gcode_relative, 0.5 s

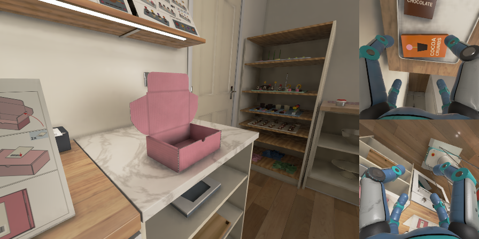R 411 -183 284, -1 0 -100, -88 48 1, 61, tips 0 -38 123, 38 0 123, 0 37 123, -37 0 123. L 67 843 99, 0 1 -100, 52 -86 -1, 101, tips 0 58 123, 57 0 123, 0 -57 124, -57 0 123. Base. Head 24 14. Camera 162 38 259, 89 40 -24, 41 -91 0

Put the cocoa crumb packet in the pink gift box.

T1 G91 G1 X0.0 Y0.0 Z0.0 A0.0 B0.0 C0.0 S61.9
T2 G91 G1 X-2.2 Y-15.5 Z-47.7 A0.0 B0.0 C-0.5 S101.7
